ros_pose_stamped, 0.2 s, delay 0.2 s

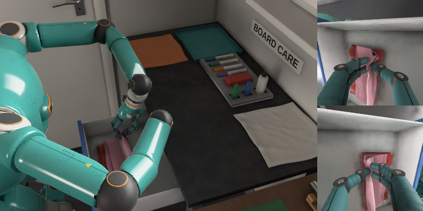R 408 -231 755, -35 0 -94, -94 -2 35, 0, tips 0 -7 143, 12 8 145, -12 8 146. L 398 -38 749, -35 0 -93, 93 1 -35, 2, tips 0 9 143, 12 -10 146, -12 -10 146. Base. Camera 305 -833 1622, 21 70 -68, 96 -29 -1
right_pose: {position: {x: 0.4075, y: -0.2313, z: 0.7550}, orientation: {x: 0.702, y: -0.689, z: -0.126, w: 0.126}}
right_gripper: {position: 0.0000}
right_thumb: {thumb_x: 0.0000, thumb_y: -0.0071, thumb_z: 0.1426}
right_index: {index_x: 0.0115, index_y: 0.0080, index_z: 0.1453}
right_middle: {middle_x: -0.0115, middle_y: 0.0085, middle_z: 0.1455}
left_pose: {position: {x: 0.3983, y: -0.0379, z: 0.7486}, orientation: {x: -0.691, y: -0.700, z: 0.126, w: 0.129}}
left_gripper: {position: 0.0021}
left_thumb: {thumb_x: 0.0000, thumb_y: 0.0092, thumb_z: 0.1430}
left_index: {index_x: 0.0115, index_y: -0.0102, index_z: 0.1457}
left_middle: {middle_x: -0.0115, middle_y: -0.0098, middle_z: 0.1456}
base: {forward: 0.0000, left: 0.0000, turn_left: 0.000}

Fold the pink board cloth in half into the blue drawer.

right_pose: {position: {x: 0.4232, y: -0.2311, z: 0.7331}, orientation: {x: 0.706, y: -0.693, z: -0.102, w: 0.105}}
right_thumb: {thumb_x: 0.0000, thumb_y: 0.0092, thumb_z: 0.1337}
right_index: {index_x: 0.0115, index_y: -0.0068, index_z: 0.1383}
right_middle: {middle_x: -0.0115, middle_y: -0.0066, middle_z: 0.1382}
left_pose: {position: {x: 0.4116, y: -0.0387, z: 0.7303}, orientation: {x: -0.695, y: -0.704, z: 0.104, w: 0.105}}
left_gripper: {position: 0.0000}
left_thumb: {thumb_x: 0.0000, thumb_y: -0.0071, thumb_z: 0.1348}
left_index: {index_x: 0.0115, index_y: 0.0057, index_z: 0.1384}
left_middle: {middle_x: -0.0115, middle_y: 0.0053, middle_z: 0.1388}
base: {forward: 0.0000, left: -0.0001, turn_left: 0.000}
